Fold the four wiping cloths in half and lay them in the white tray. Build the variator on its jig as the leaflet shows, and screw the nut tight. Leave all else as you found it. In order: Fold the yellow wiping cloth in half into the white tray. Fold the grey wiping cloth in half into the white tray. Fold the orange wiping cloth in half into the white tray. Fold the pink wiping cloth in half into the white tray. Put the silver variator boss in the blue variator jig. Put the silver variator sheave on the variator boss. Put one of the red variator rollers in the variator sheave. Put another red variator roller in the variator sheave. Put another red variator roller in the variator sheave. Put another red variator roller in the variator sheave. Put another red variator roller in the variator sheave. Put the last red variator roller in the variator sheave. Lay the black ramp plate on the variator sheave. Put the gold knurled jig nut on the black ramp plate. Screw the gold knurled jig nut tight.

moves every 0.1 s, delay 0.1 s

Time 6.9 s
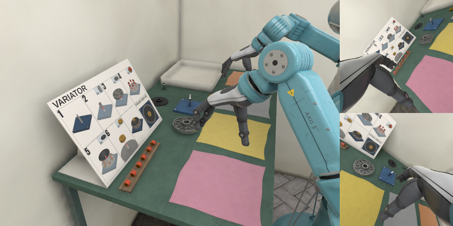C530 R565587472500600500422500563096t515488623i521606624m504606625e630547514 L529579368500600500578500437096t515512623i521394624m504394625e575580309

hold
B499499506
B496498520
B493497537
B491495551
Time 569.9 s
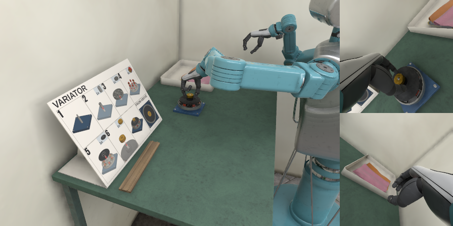C530 R607588576471594519422465552024t515527624i521566625m504566625e678606584 L522620504499600500587500451024t515480625i515426626m506457574e541561419

L500501500
hold
L500501500
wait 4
L500499500
L500498500
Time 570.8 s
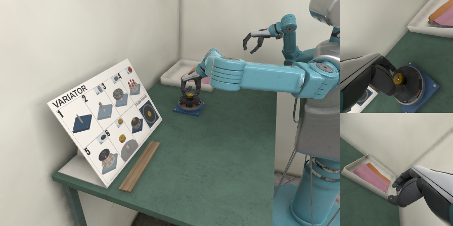C530 R607588576471594519422465552024t515527624i521566625m504566625e678606584 L522621504499600500587500451024t515480625i515426626m506457574e541562419

L500497500
hold
L500498500
hold
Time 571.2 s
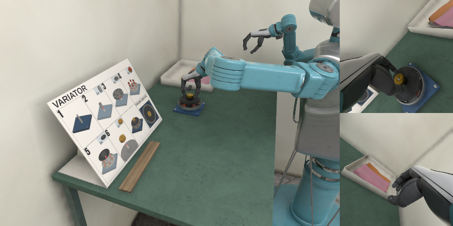C530 R607588576471594519422465552024t515527624i521566625m504566625e678606584 L522620504499600500587501451024t515480625i515426626m506457574e541561419

hold
hold
Lt500493500i500506500
hold
Lt500493500i500507500
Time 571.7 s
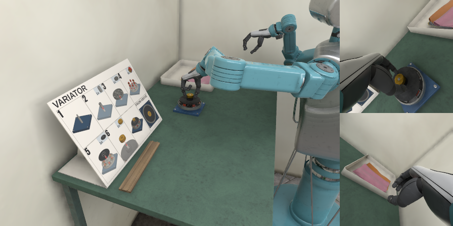C530 R607588576471594519422465552024t515527624i521566625m504566625e678606584 L522620504499600500587500451023t515480625i515427626m506457574e541561419

Lt500499500i500507500
Li500504499
Lt500494498i500506498
Lt500488497i501509497m500500497
Lt501487497i502511497
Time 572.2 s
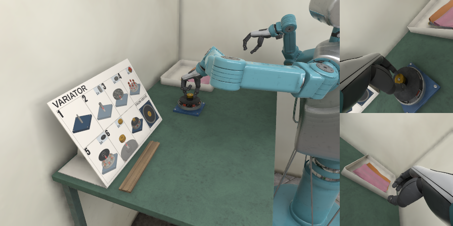C530 R607588576471594519422465552024t515527624i521566625m504566625e678606584 L522620504499600500587500451017t515477625i515433626m506457574e541561419

Lt500490498i501509498m500500497
Lt500493499i501505499m500500497
Lm500500497
Lm500500497
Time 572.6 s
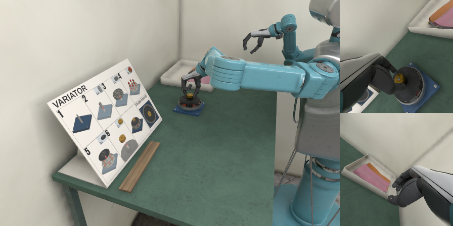C530 R607588576471594519422465552024t515527624i521566625m504566625e678606584 L522620504499600500587500451016t515475625i515433625m506456570e541561419

Lm500500497
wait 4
Li500507499m500499499
Lt500492498
Li501507498
Lm500500499
L500500500500501500500
L500500500500506500500
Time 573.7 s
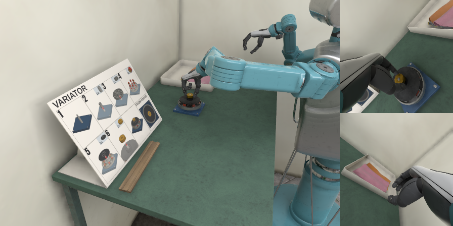C530 R607588576471594519422465552024t515527624i521566625m504566625e678606584 L522620504499600500587500451016t515475624i515433625m506455565e541561419

L500500500500512499500
L500500500500516499500
L500500500500516500500
L499500500500516500500
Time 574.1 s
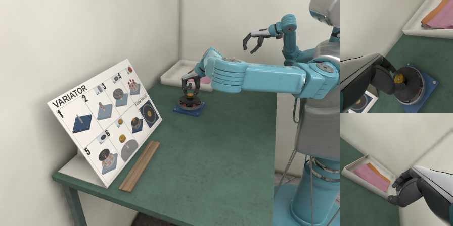C530 R607588576471594519422465552024t515527624i521566625m504566625e678606584 L522620504500600500579500439016t516475624i515433625m506456565e541562416

L500500500500516500500t500492499i501508499m500500499
L499500500500515500500i501507499
L500500500500515500500t498491498i501508498
L500500500500516500500t497490498i501509498m500499499
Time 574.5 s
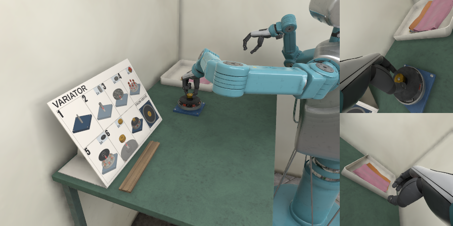C530 R607588576471594519422465552024t515527624i521566625m504566625e678606584 L522620504500600500563500422015t518475625i515433625m506456564e542563412

L500500500500516500500t497489497i502510497
L500500500501516500500t496488497i502512497
L500500500500497500500
hold
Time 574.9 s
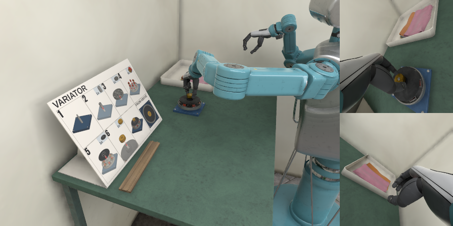C530 R607588576471594519422465552024t515527624i521566625m504566625e678606584 L523620504500600500543500410015t518474625i515433625m506455563e542565410

hold
L499500499500500500500
hold
L500500500t498491498i502509498
Lt499497499i500503499
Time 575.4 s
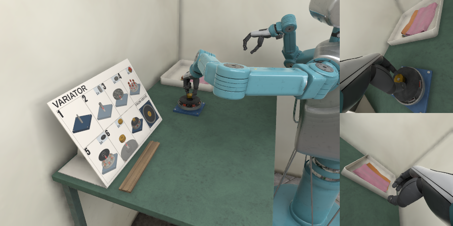C530 R607588576471594519422465552024t515527624i521566625m504566625e678606584 L523620504500600500551500414015t517474624i515433625m506455563e542564411

Lt500501500i500499500
Lt500501500
Lt500502500i500498500
Lt500502500i500498500
Lt500503500i500497500
Lt500502500i500498500m500500501
Lt499501500m500501505
Lt498500500m500502507
Lm500502508
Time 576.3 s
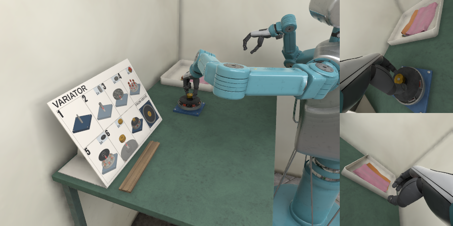C530 R607588576471594519422465552024t515527624i521566625m504566625e678606584 L523620504500600500551500414021t517478625i515429625m506455564e542564411

Lm500500506
Lm500500503
Lm500500502
L500500500500498500500
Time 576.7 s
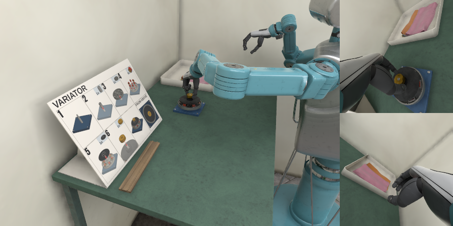C530 R607588576471594519422465552024t515527624i521566625m504566625e678606584 L523620504500600500551500414021t515478625i515428625m506457573e542564411

L500500500500490500500
L500500500500482500500m500499501
L499500500500477500500
L499500499500476500500
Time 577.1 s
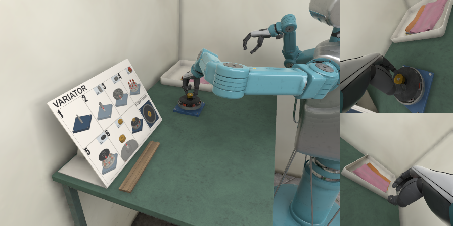C530 R607588576471594519422465552024t515527624i521566625m504566625e678606584 L523620504500600500562500422021t515478625i515428625m506457574e542564412

L500500500500476500500
L500500500500478500500
L500500501500486500500
hold
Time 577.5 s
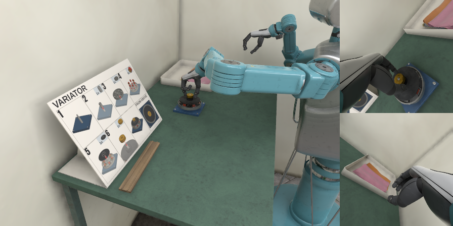C530 R607588576471594519422465552024t515527624i521566625m504566625e678606584 L522620504500600500585500447021t515478625i515428625m506456574e541564418

hold
L500500499
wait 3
Lt500494500i500505500
hold
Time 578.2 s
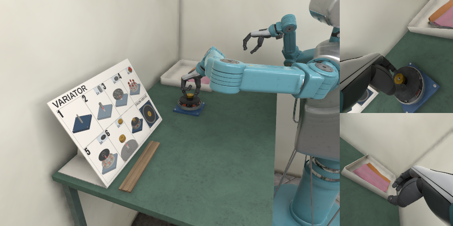C530 R607588576471594519422465552024t515527624i521566625m504566625e678606584 L522620504500600500587500451021t515478625i515428625m506456574e541564419

Li500505500
Lt500499500i500501500
L499500500t500494499i501506499m500500499
Lt500490497i501510497m500500497
Lt501487497i502512497
Lm500500497
